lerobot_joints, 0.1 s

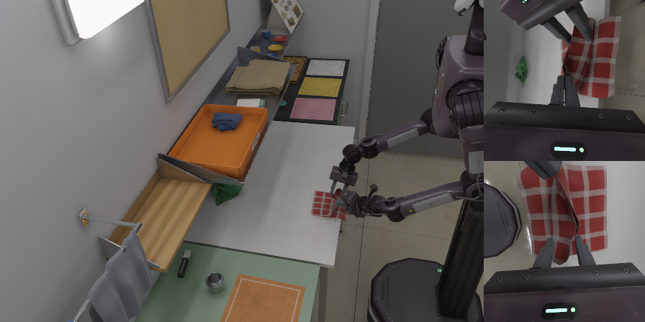R joints 0 -2 -22 75 -3 -59 -66, 458 -34 38, 24 17 -96, 97 -1 24, 36. L joints -20 -5 3 82 -32 -9 -91, 441 65 75, 71 -50 -49, -57 0 -82, 2. Torso joints 944. Base. Camera 368 1442 1324, 27 -76 -59, -96 -27 -8
{"right_j1.pos": 0.2, "right_j2.pos": -2.2, "right_j3.pos": -22.1, "right_j4.pos": 75.1, "right_j5.pos": -3.4, "right_j6.pos": -59.2, "right_j7.pos": -65.7, "right_grip.pos": 32, "left_j1.pos": -19.5, "left_j2.pos": -5.2, "left_j3.pos": 2.8, "left_j4.pos": 82.0, "left_j5.pos": -31.9, "left_j6.pos": -9.0, "left_j7.pos": -91.5, "left_grip.pos": 2, "t1.pos": 943.9, "forward.pos": 0.0, "left.pos": 0.0, "turn_left.pos": 0.0}

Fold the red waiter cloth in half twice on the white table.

{"right_j1.pos": 0.3, "right_j2.pos": -2.2, "right_j3.pos": -22.0, "right_j4.pos": 74.8, "right_j5.pos": -3.5, "right_j6.pos": -59.1, "right_j7.pos": -65.7, "right_grip.pos": 23, "left_j1.pos": -19.5, "left_j2.pos": -5.2, "left_j3.pos": 2.8, "left_j4.pos": 82.0, "left_j5.pos": -31.9, "left_j6.pos": -9.2, "left_j7.pos": -91.4, "left_grip.pos": 0, "t1.pos": 943.9, "forward.pos": 0.1, "left.pos": 0.0, "turn_left.pos": 0.0}
